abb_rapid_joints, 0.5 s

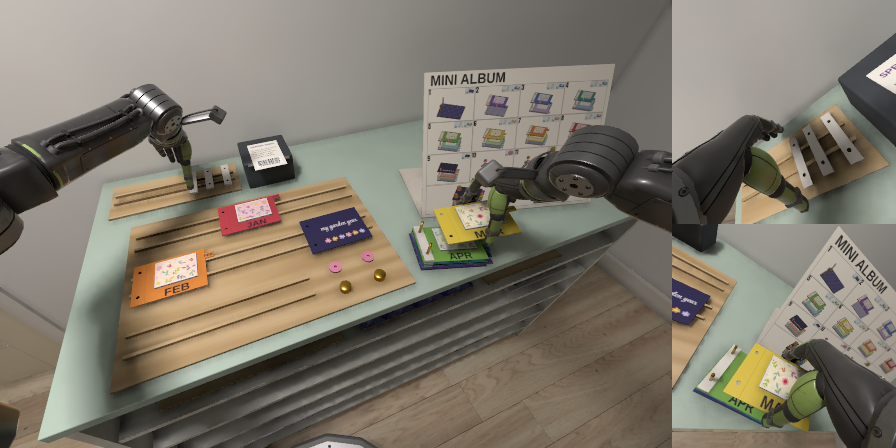R joints 89 58 -85 112 64 -67 49, 518 -218 888, 1 2 -100, 99 16 1, 86, tips 15 -4 125, 23 98 127, 6 97 125, -10 43 56, -22 42 51. L joints 89 46 -91 64 57 -68 54, 651 427 856, -4 10 -99, -86 -52 -2, 96, tips 15 12 123, 21 -106 124, 4 -106 126, -12 -107 122, -28 -105 102. Torso joints 305. Base. Head 6 46. Camera 103 9 1275, 69 7 -72, 10 -100 0
T_ROB_R: MoveAbsJ [89.4,58.0,-85.3,111.8,64.2,-67.1,49.3], vmax, fine, tool0;
T_ROB_R: g_MoveTo 86.3;
T_ROB_R: Set_thumb [15.2,-3.6,125.0];
T_ROB_R: Set_index [23.4,98.5,126.6];
T_ROB_R: Set_middle [6.4,96.8,125.3];
T_ROB_R: Set_ring [-9.9,43.1,55.6];
T_ROB_R: Set_little [-22.0,41.9,50.8];
T_ROB_L: MoveAbsJ [89.4,46.2,-91.4,63.6,56.5,-68.1,53.8], vmax, fine, tool0;
T_ROB_L: g_MoveTo 96.0;
T_ROB_L: Set_thumb [15.3,11.9,123.1];
T_ROB_L: Set_index [21.0,-106.0,124.1];
T_ROB_L: Set_middle [3.8,-106.0,125.5];
T_ROB_L: Set_ring [-12.3,-106.7,121.6];
T_ROB_L: Set_little [-27.7,-104.7,102.0];
Set_torso [304.7];
Set_base [0.0,0.0,0.0];
Set_head [5.7,45.8];

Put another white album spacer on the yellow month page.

T_ROB_R: MoveAbsJ [86.4,60.9,-83.3,110.2,70.4,-60.0,46.7], vmax, fine, tool0;
T_ROB_R: g_MoveTo 71.5;
T_ROB_R: Set_thumb [15.3,5.6,126.8];
T_ROB_R: Set_index [23.3,95.8,127.2];
T_ROB_R: Set_middle [6.4,91.3,125.4];
T_ROB_R: Set_ring [-10.1,42.5,55.8];
T_ROB_R: Set_little [-21.6,41.9,50.9];
T_ROB_L: Set_thumb [15.3,12.0,123.2];
T_ROB_L: Set_index [20.9,-105.6,124.3];
T_ROB_L: Set_middle [3.9,-106.2,125.5];
T_ROB_L: Set_ring [-12.2,-106.7,121.6];
T_ROB_L: Set_little [-27.6,-104.8,102.1];
